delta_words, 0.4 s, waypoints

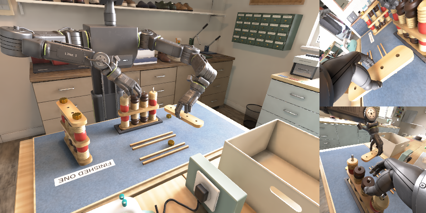R -101 335 789, 22 88 41, 87 1 -48, 38, tips 12 13 105, 20 64 106, 6 64 106, -8 36 47, -18 35 43. L 124 394 723, -2 100 4, 74 -1 67, 44, tips 13 -11 105, 20 -67 105, 6 -68 105, -8 -35 47, -18 -35 43. Base. Camera 526, 2 45 89, 100 -5 0

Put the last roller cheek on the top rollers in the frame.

R left 20 up 30 near 70 cw 8 open 19t500490500i500510500m500510500r500498506l500498505 L left 53 up 46 away 15 ccw 26 close 15t503468491i498517497m499516496r500502501l501501501 B500500500
